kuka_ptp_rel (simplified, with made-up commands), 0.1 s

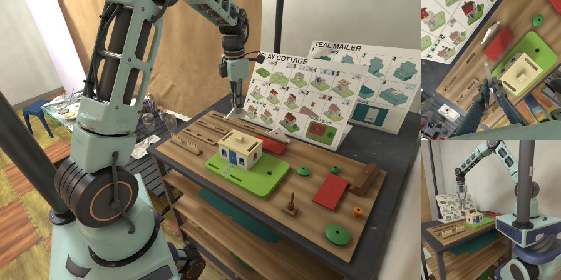R joints -21 31 14 90 -8 60 50, 486 276 173, 0 0 -100, -22 -98 -1, 8. Torso joints 310. Base. Camera 113 -353 598, 30 74 -61, 89 -45 -11

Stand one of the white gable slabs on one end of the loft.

PTP_REL {A1 1.26, A2 -2.02, A3 1.12, A4 2.68, A5 0.11, A6 -1.02, A7 -4.00}
GRIP(0.0)
